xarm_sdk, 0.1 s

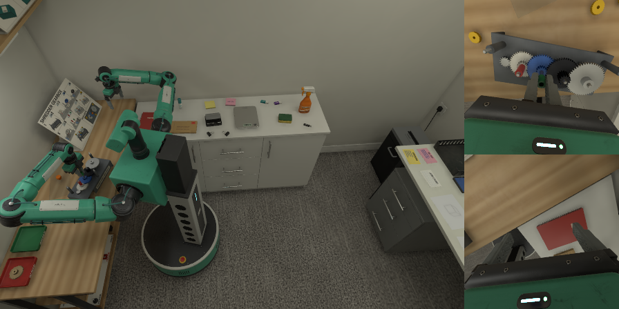R 457 -463 214, 0 0 -100, -8 -100 0, 110. L 449 52 136, 1 0 -100, 1 -100 0, 14. Base. Camera -552 720 1406, 13 -60 -79, -98 -20 0
right.set_servo_cartesian([457.4, -462.7, 214.2, -179.9, -0.3, -4.4])
right.set_gripper_position(850)
left.set_servo_cartesian([448.7, 51.7, 136.5, -179.8, -0.3, 0.4])
left.set_gripper_position(106)
base.move(0.0, 0.0, 0.0)

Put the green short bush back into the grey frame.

right.set_servo_cartesian([457.2, -462.6, 214.3, -179.9, -0.3, -4.4])
left.set_servo_cartesian([448.6, 51.6, 134.1, -179.8, -0.4, 0.4])
left.set_gripper_position(0)
base.move(0.0, -0.1, 0.0)
